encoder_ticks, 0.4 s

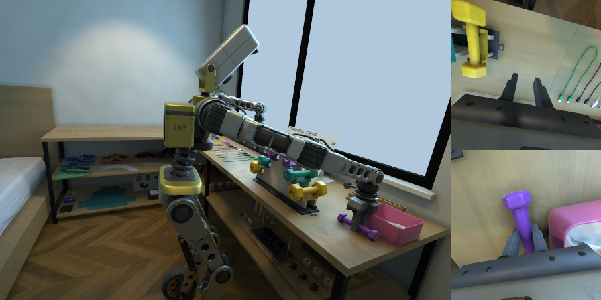R joints 73 36 -89 43 -92 74 -94, 567 -368 15, 0 0 -100, 98 19 0, 24. L joints 105 60 -107 109 -84 84 -124, 419 270 182, 0 0 -100, -14 99 0, 32. Torso joints 406. Base. Camera -147 -930 471, 29 92 -25, 96 -28 8
2878,2459,1032,2533,998,2888,978,24,3248,2730,829,3291,1094,3002,637,32,406,0,0,2048

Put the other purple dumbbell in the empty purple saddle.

2890,2472,1032,2558,996,2899,990,0,3248,2732,829,3293,1093,3002,637,32,406,0,0,2048
